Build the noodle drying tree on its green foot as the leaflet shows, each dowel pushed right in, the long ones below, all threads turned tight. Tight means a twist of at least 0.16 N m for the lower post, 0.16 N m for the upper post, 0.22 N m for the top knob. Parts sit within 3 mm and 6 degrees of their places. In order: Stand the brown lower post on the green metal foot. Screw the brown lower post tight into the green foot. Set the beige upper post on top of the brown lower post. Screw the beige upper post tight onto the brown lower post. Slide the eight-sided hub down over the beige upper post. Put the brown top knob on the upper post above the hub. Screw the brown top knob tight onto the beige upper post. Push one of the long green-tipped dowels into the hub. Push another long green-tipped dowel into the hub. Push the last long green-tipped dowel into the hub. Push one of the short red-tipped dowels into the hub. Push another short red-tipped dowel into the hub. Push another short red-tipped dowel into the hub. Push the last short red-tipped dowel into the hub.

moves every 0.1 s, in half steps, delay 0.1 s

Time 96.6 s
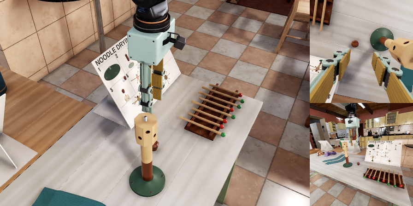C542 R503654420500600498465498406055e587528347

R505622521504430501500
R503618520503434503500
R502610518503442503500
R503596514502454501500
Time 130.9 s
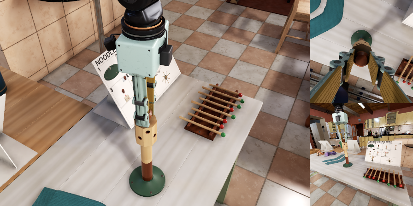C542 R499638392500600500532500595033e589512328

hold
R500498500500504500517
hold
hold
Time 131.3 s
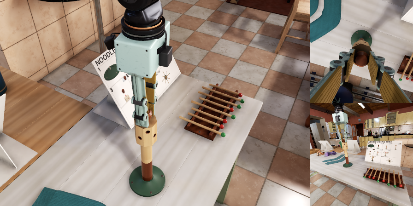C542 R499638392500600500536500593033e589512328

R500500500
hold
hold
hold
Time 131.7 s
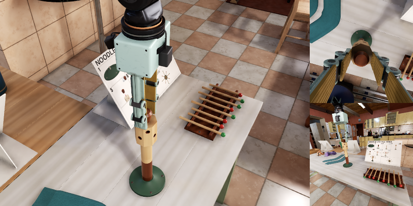C542 R499638392500600500538500593050e589512328

hold
R500486502
R503470503500496500494
R513454511500484500500
R524450523500472500492
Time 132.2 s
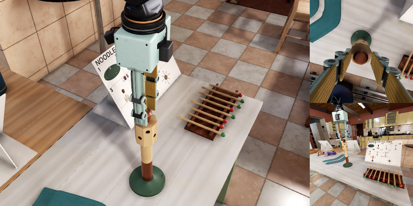C542 R499634393500600500535500594050e590511328

R536460539500454500500
R544478549500438498497
R547508551500428498500
R545534551500426498500
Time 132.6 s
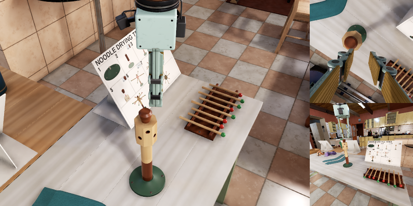C542 R508628403500600500492500600039e596508332

R544552549500426500500
R544562547500426500495
R543564545502428500500
R542566548502428500500
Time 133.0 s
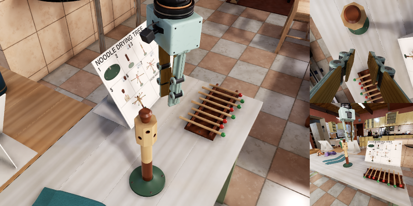C542 R516638411500600499447501585034e598510338

R544564547502426500497
R544564547502426501500
R543564545502426501500
R541566546502426500500
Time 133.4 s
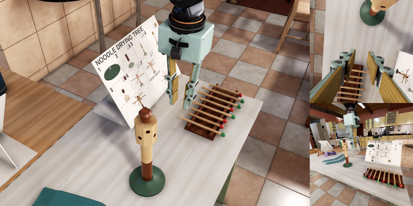C542 R525652421500600499411500545031e600515346

R542564548502426500495
R543564545502428500500
R544564547502428501497
R543564545502426501500
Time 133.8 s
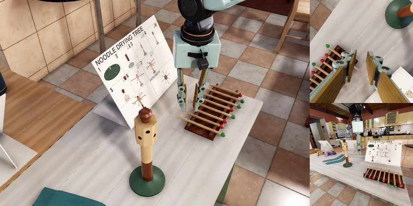C542 R534666431500600499400500492024e602521354

R543566545502426501500
R541566546502426500500
R542568548504428499500
R539566542502434501500
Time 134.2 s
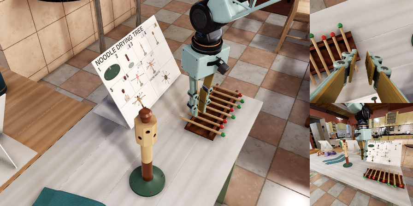C542 R543680441500600499419499441023e604529364

R533562536502444501500
R524548525502460501500
R513536513504476499500
R506518507504490499500
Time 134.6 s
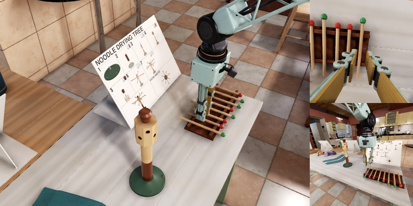C542 R550692448499600498446498416023e606537371

R500508502
hold
hold
hold
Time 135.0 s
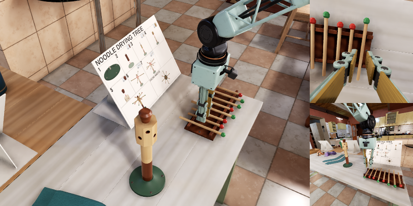C542 R550694448500600500448500414023e606538372

R500510498
R500520498
R500534498
R500542498
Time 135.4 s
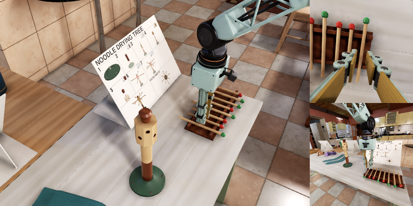C542 R550697448500600500448500414023e605539372

R500544498
R500538500
R500524500
R500514500
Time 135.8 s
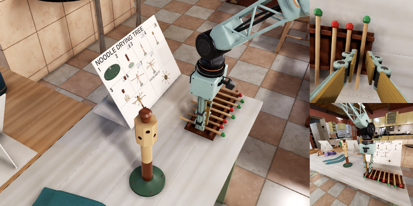C542 R550705448500600500448500414023e603544374

hold
hold
R500500500
R500500500500500500477
hold
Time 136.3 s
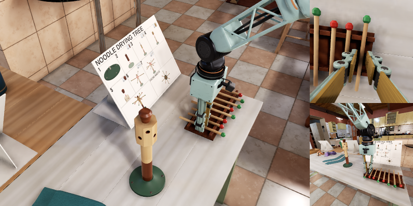C542 R550706448500600500448500414023e603545375

hold
hold
hold
hold
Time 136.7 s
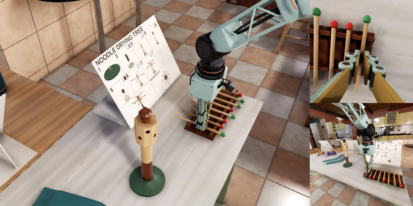C542 R550706448500600500448500414008e603545375

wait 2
R496490499
R489476496
R471462490
R451456483
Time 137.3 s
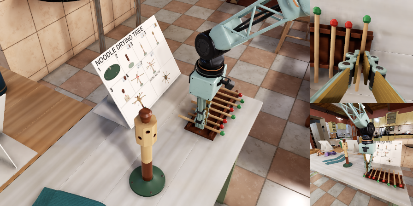C542 R547702447499600500448500414008e603543373

R426454472
R406450466
R393452463
R389456462
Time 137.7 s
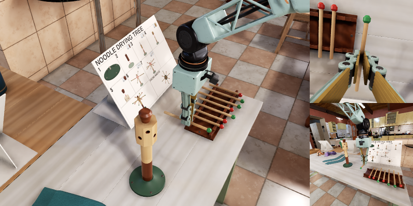C542 R532692441500600500448500415008e597542368

R389458462
R386458461
R386458461
R386458461
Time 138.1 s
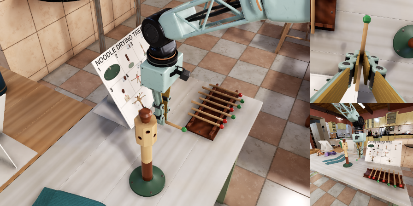C542 R508683433501600500448501415008e585546360

R386456461
R386458461499502502500
R389458462499510502500
R393462461500520502500
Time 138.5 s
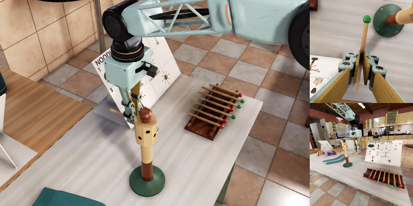C542 R484673425501600500447500415008e573556354

R411464451501536504500
R433466440501552504500
R466464424500564502500
R492468412499570502500
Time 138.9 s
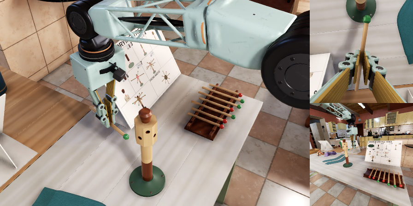C542 R468665414500600501424501435008e563566347

R512468401499572502500
R525468396498574500500
R531468392498574499500
R531468392496574499500
